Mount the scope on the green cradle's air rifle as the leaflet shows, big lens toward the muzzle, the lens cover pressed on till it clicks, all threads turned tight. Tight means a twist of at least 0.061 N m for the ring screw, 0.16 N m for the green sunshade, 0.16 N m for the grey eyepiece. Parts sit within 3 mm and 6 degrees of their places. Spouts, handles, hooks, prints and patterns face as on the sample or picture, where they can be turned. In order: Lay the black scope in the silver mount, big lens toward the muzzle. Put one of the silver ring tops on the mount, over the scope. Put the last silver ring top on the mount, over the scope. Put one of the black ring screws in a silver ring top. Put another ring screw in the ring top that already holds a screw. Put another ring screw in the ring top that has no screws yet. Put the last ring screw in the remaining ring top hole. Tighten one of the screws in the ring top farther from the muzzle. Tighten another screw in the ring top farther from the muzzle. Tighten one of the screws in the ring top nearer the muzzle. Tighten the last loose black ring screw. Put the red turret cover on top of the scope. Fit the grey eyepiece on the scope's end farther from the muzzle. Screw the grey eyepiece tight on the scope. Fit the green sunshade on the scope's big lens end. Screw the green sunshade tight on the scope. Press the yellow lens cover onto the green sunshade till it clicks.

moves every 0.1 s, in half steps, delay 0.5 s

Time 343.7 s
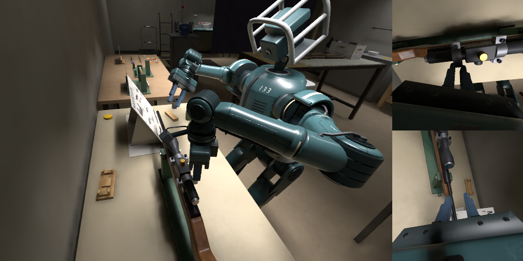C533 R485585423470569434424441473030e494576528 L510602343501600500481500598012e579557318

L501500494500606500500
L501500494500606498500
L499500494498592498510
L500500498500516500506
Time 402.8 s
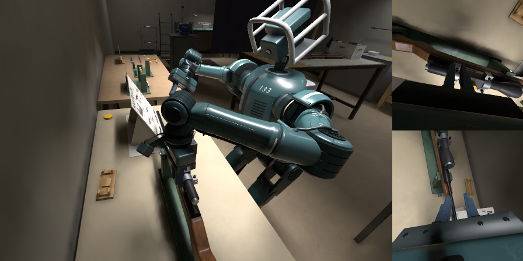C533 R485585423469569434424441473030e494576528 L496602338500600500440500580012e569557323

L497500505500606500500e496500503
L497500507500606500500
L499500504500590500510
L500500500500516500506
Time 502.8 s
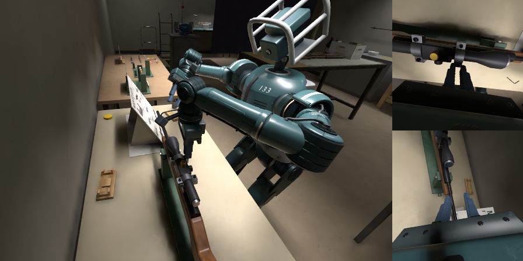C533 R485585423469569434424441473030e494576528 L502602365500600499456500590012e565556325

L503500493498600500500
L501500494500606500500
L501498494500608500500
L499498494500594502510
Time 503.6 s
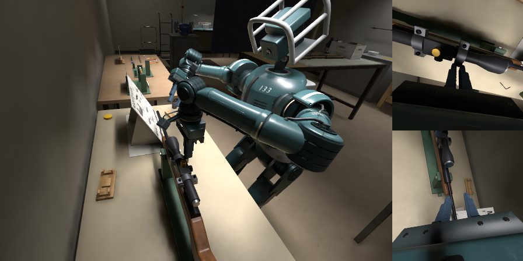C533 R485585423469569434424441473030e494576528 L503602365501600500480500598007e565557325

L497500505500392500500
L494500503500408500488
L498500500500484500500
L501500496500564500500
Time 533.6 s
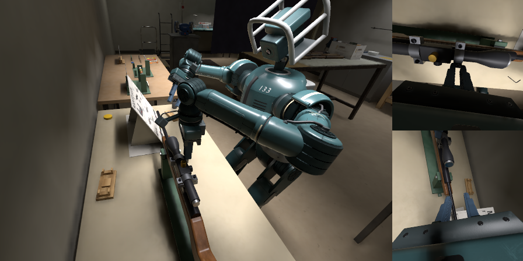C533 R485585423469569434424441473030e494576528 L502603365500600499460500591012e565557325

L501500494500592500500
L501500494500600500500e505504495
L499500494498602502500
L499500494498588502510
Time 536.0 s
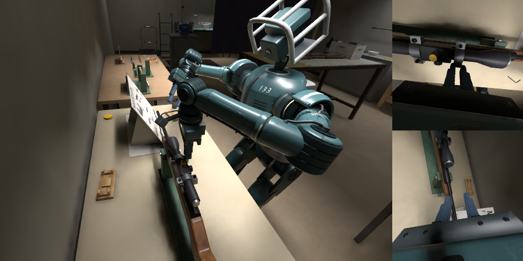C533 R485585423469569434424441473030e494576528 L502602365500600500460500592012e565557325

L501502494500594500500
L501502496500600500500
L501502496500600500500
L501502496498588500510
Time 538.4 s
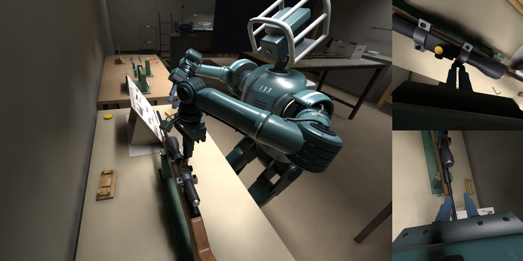C533 R485585423469569434424441473030e494576528 L502602365500600500464501593006e565557325

L499500506502410500500
L497500505502408500500
L496500503500414500487
L496500503500448500500
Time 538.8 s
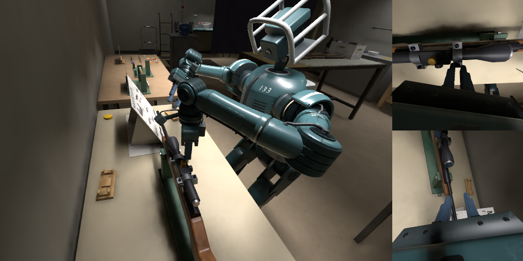C533 R485585423469569434424441473030e494576528 L502603365500600499479500598012e565557325

L498500500500482500500
hold
L498500498500502500500
L500500498500512500500
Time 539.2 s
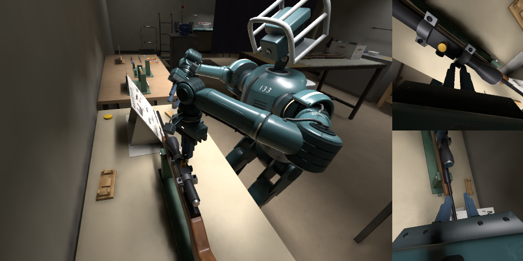C533 R485585423469569434424441473030e494576528 L502602366500600500423500563008e565556325

L500500498500520502500
L500500498498520502500
L500500498498514500500
L500500500500508500500
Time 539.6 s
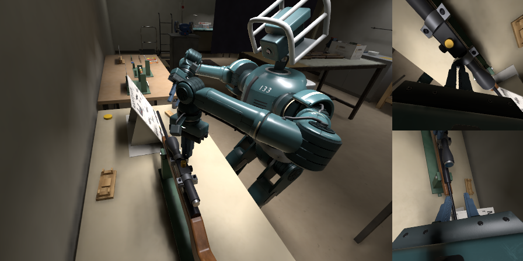C533 R485585423469569434424441473030e494576528 L502602366501600500418501557007e564556326

hold
hold
L498500500500504500500
L500500500500506500500
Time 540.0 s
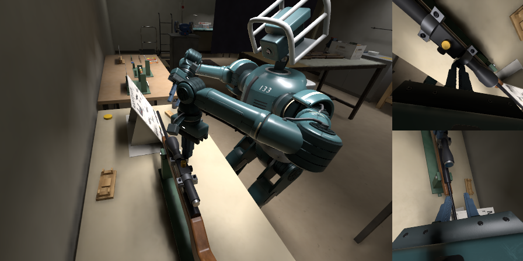C533 R485585423469569434424441473030e494576528 L502602366500600499426501567007e565556325

L500500500500506500500
hold
hold
L498500500500502500510
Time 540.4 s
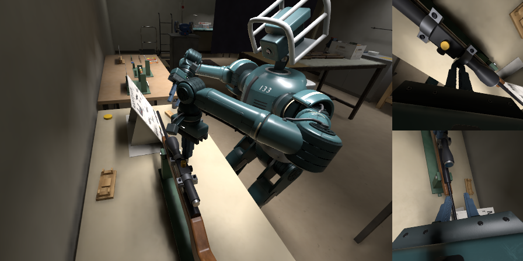C533 R485585423469569434424441473030e494576528 L502602366500600500427500569007e565556325

L498500500500502500506
hold
hold
hold
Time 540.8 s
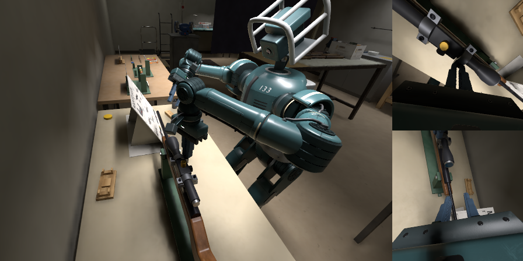C533 R485585423469569434424441473030e494576528 L502602366500600500429501570007e565556325

hold
L500502498500500500487
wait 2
L500500500
L500500500500508502500
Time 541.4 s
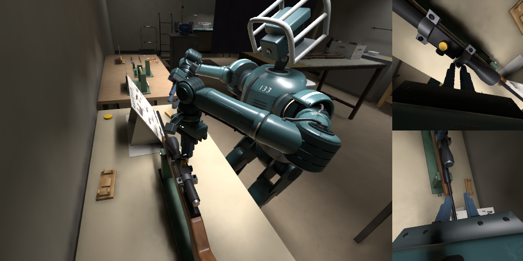C533 R485585423469569434424441473030e494576528 L502602366500600500430500571013e564556325

L500500500500522500500
L500500500500526500500
L500500500500520500500
L500500500500512500500
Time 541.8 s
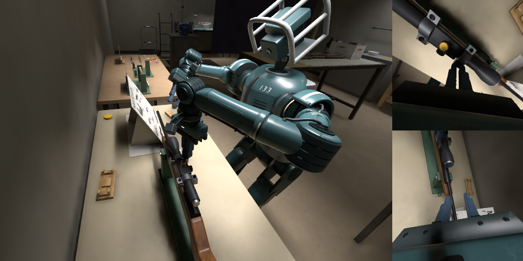C533 R485585423469569434424441473030e494576528 L502602365500600500430501571007e564556325

hold
hold
L500500500500520500500e504494499
L500500498500538500500
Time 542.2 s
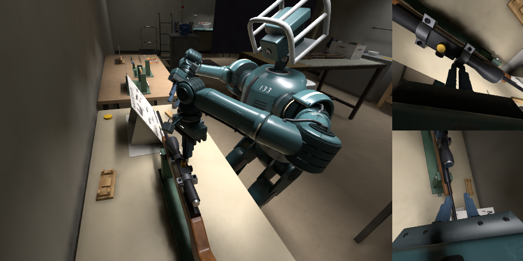C533 R485585423469569434424441473030e494576528 L502602365500600500440500580007e565557325

L500500498500530500500
L500500500500516500500
hold
hold
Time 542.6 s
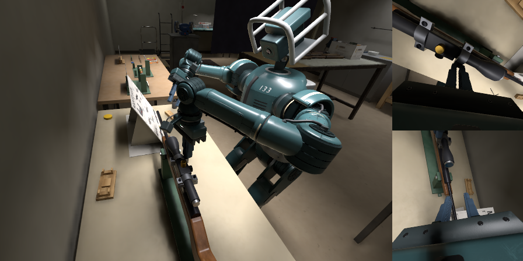C533 R485585423469569434424441473030e494576528 L502602365500600500445500583007e565556325

L500500500500520500500
L500500498500538500500
L500500498500532500500
L500500500500518500500
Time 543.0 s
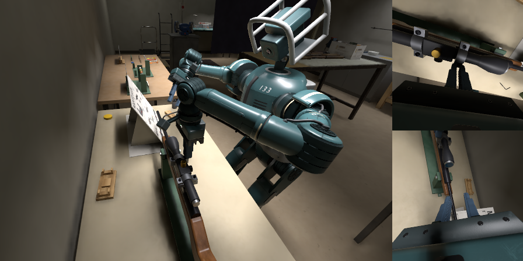C533 R485585423469569434424441473030e494576528 L502602365500600500462500593006e565557325

hold
hold
L500500500500500500510
L500500500500500500507
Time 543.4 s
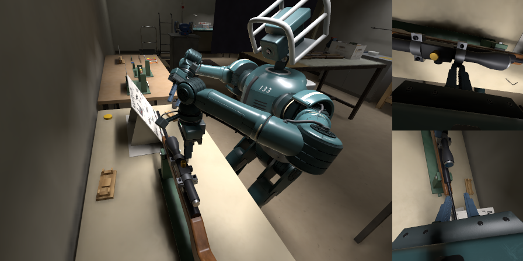C533 R485585423469569434424441473030e494576528 L502602365500600500479500598006e565557325

hold
hold
hold
hold
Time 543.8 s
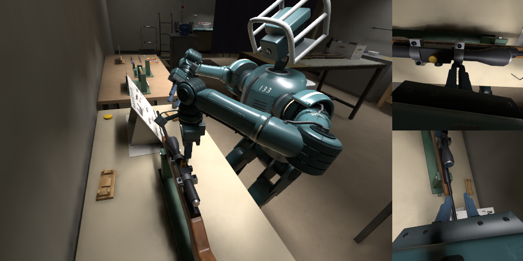C533 R485585423469569434424441473030e494576528 L502602364500600500483500599006e565557325

R497498509499500496511 L500494500
R491498522499502492500 L500486500500500502500
R483498541497504484500 L503474493501500506500
R476500561496506478500 L506464487504502510517
R470504578498508476500 L508456476507504517500
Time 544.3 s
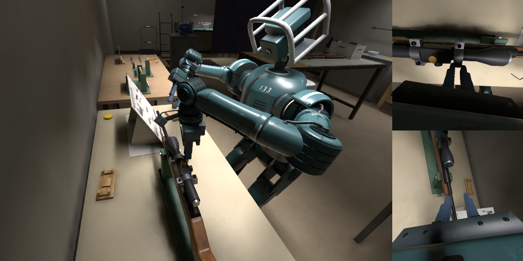C533 R485585423469569434424441473030e494576528 L502602365500600500484500599013e565557325

R466508591498510474500 L512452464510504525500
R463514595498510474500 L516448449511506531500
R463518595500512478500 L519444440511506533500
R463522593501514480500 L522440436511506533500
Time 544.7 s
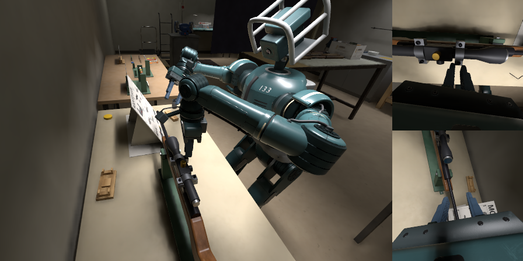C533 R481585431475571434417449477041e498577536 L503597363496600501484498599017e568556323

R463524593499514482500 L525438433509506533500
R461526596499514484500 L526442439507506531500
R461528596501516484500 L524450449507504527500
R461530594502516486500 L516464465505504517500
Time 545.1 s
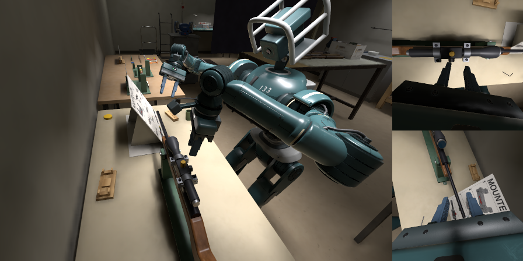C533 R473588452484574435407466484041e509579551 L506586353474596510490487599030e584558317

R460530592502516488500 L509480480502502510500
R460532592500518488500 L503492491501500504500
R460534592500520490500 L502498498
R458536592501522492500 L500500500500500500500
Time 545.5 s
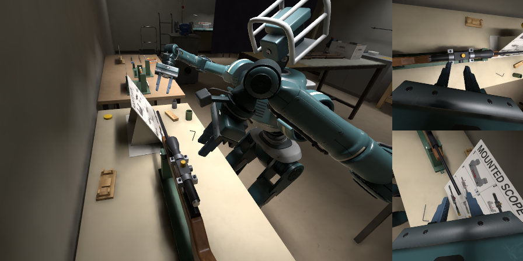C533 R465594473487576436402479495041e519578560 L512573339453587517498480598030e601562313

R456536590501522492500
R456540588501524492500
R455544584499526492500
R453546583499528494500
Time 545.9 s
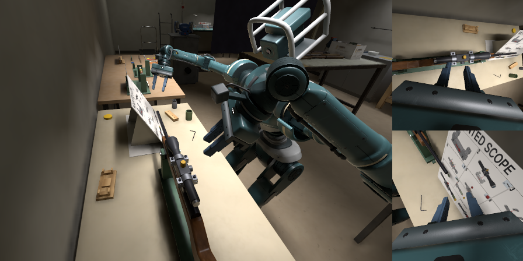C533 R456601494485577438401488509041e527577565 L513570337449584519500478598030e603563313

R453552581499528496500
R452558575498530498500
R451564569496532499500
R453568560496534499500
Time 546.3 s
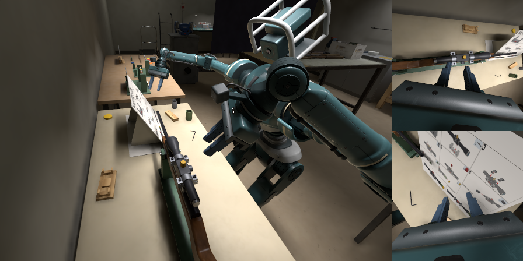C533 R446610513479578441404495527041e529577566 L513570337449584518500478598030e604563313

R456572550496534501500
R459572537494532503500
R464568528494528503500
R473560519496522503500
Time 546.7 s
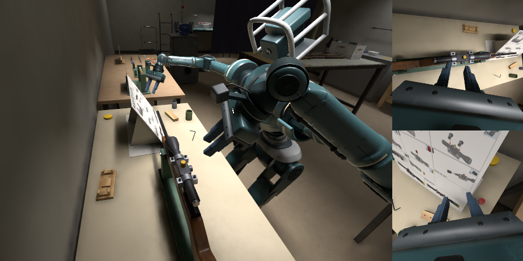C533 R435622530468577445412498548041e527579565 L513570337449584518500478598030e603563313

R480548511496518503500
R487530506496512503500e497504496
R492516503498506502500 Le506494501
hold
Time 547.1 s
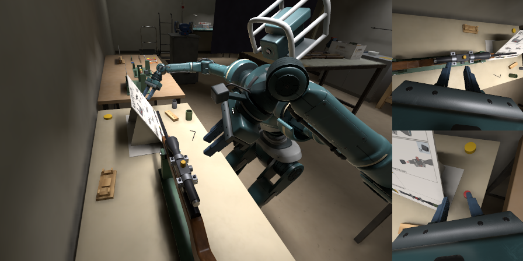C533 R426638539455575451426500567041e525584563 L513570337449584518500478598030e603563313

R500502500
R500502500
hold
R500500500500502500500
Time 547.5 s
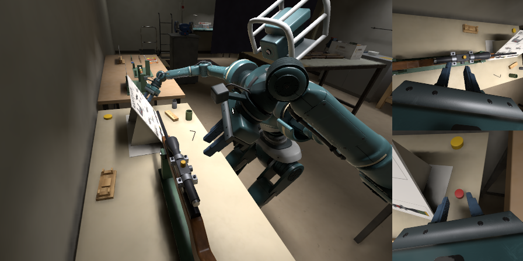C533 R422646541449573454433500574041e523586562 L513570337449584518500478598030e604563313

hold
hold
R497506496
R493514493
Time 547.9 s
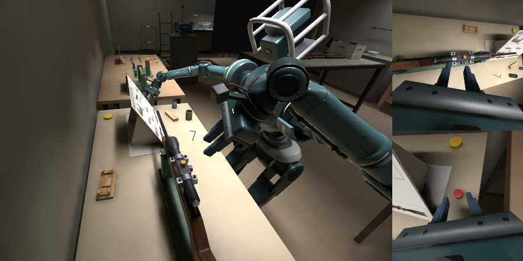C533 R422646541449573454433500574041e523586562 L513570337449584518500478598030e604562313

R486528488
R484536486502498500500
R484534486
R486528488500500500500
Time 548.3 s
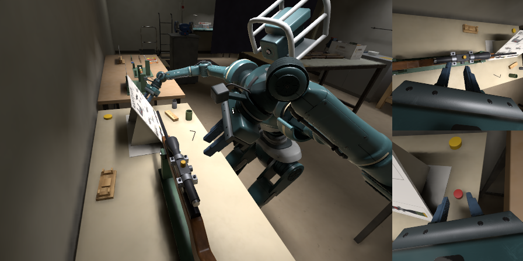C533 R422646541449573455434500575041e523586562 L513570337449584518500478598030e604562313

R490520491
R495514497
hold
hold
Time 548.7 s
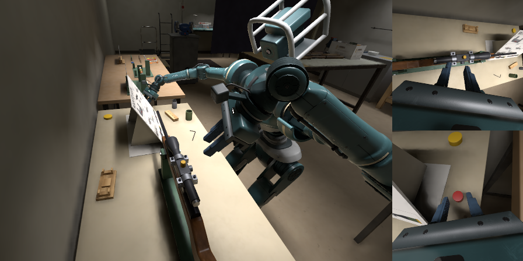C533 R419653538449573455433500574041e519591558 L513570337449584518500478598030e604562313

R500502500500500498460
hold
hold
hold
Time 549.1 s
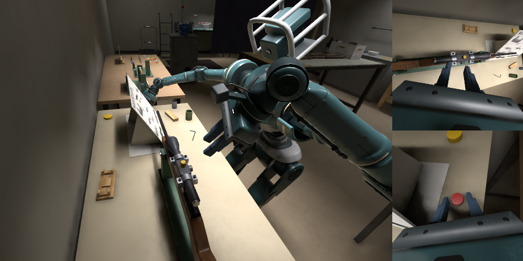C533 R418656537449573454433500574041e517593556 L513570337449584518500478598030e604562313

hold
hold
hold
hold
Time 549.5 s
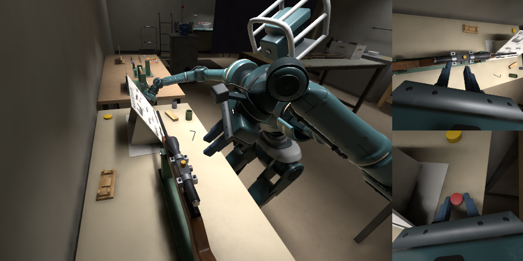C533 R418656537449573455433500574027e517593556 L513570337449584518500478598030e604562313

R500498498
R500490498
R500474500
R502458502
R511442502500498498500
R517426503499498496500
R527414502501498494500
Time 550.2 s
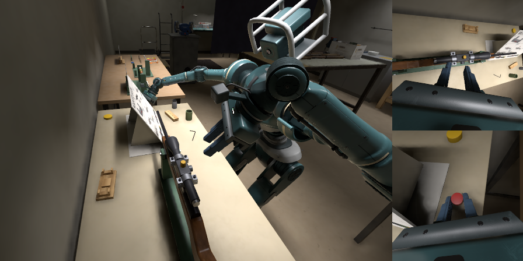C533 R418655537450574454433501574026e517593556 L513570337449584518500478598030e604562313

R536408498501496492500
R543404489499494492500
R545406476499494492500
R549414464498494490500
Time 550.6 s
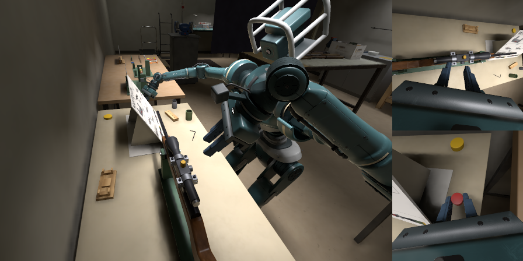C533 R420643537451574454433501574026e520587560 L513570337449584518500478598030e604562313

R550422449498494490500
R550432437499492492500
R549440427499492494500
R547448417499494494500
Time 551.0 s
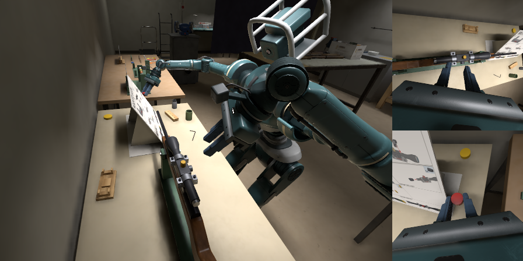C533 R428622535457577453430505572026e527579565 L513570337449584518500478598030e604562313

R544454412499494494500
R544462408499494494500
R541466406497494496500
R541468402498494498500
